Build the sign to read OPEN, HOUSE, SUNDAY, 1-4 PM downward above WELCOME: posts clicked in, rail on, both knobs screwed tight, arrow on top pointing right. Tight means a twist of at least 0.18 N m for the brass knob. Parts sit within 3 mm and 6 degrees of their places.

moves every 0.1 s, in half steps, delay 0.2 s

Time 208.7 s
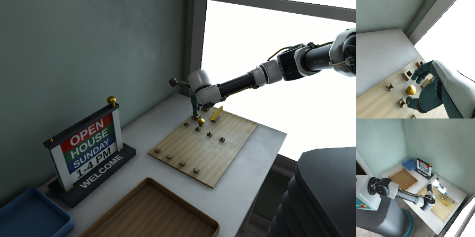C536 R531653474500600500528500596039t515520625i524574625m507573625r490540566l479539560e600577432

hold
hold
R499496498
R499498498
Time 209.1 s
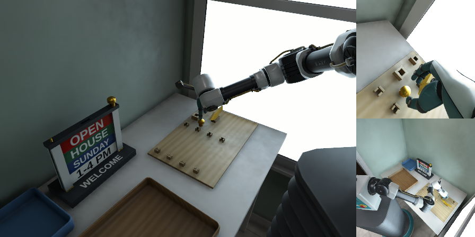C536 R536656477500600500534500594039t515520625i524574625m507573625r490540566l479539560e601577431

R499508498500502500500
R501520497
R501532497
R499536498500500500500
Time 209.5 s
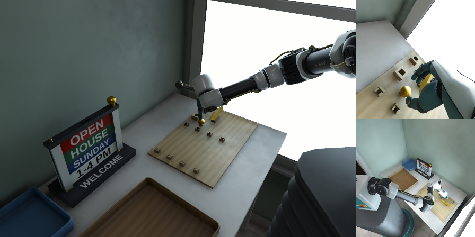C536 R536657477500600500534500594039t515520625i524574625m507573625r490540566l479539559e601579430

R498528496
R500518496
R501508497
hold
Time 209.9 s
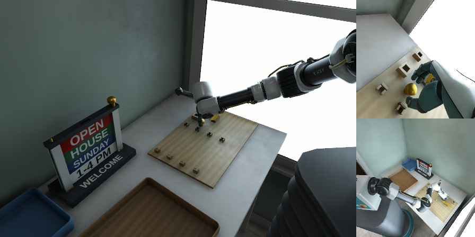C536 R536665477500600500535500594039t515520625i524574625m507573625r490540566l479539559e599589423

R499496498
hold
Rt500505500i500496500m500495500
hold
R499498498t500505500i500495500m500495500
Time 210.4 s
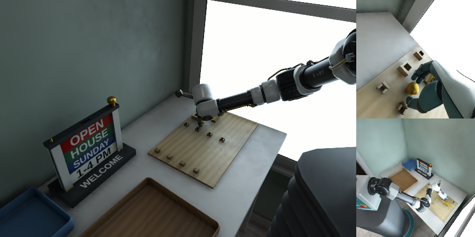C536 R536666477500600500535500594037t515521625i524573625m507573625r490540566l479539560e599590423

Rt500505500i500496500m500495500
Rt500504500i500496500
Rt500504499i500499500m500498499
Rt502521493i499491497m499491496r500500498l500500498
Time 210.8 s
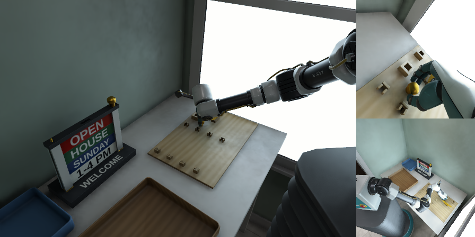C536 R536666477500600500535500594026t515526625i524567625m507566626r490540566l479539560e599590423

Rt504536484i498483494m499483492r500500497
Rt504536484i497482494m499482492l501500497
Ri497481494m499481492r500500497
Rt504533486i497482494r500500497l501501498
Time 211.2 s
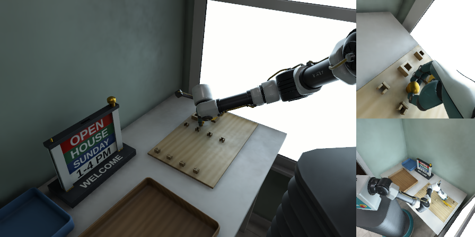C536 R536666477500600500535500594021t515530623i524566625m506566625r490540563l479539557e599590423

Rt503529488i498484495m499483493l500500498
Rt502525491i498488496m500487495r500500497l500500498
Rt502519494i498491498m500491497l500500498
Rt501514496i498493498m500493497r500501497l500501498
Rt501510497i499495499m500494498l500501498
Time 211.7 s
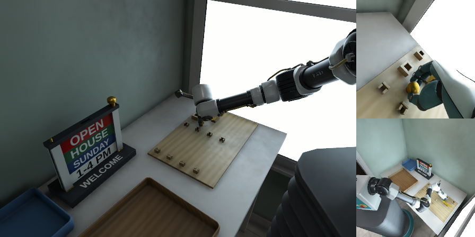C536 R536666477500600500535500594021t515529624i524566625m506565625r490540560l479540554e599590423

Rt500508498i499496499m500495498l500501498
R499496498r499501499
Rt501513497i499494499m500493498l500501499
Rt501518495i499492498m500491497r499501499
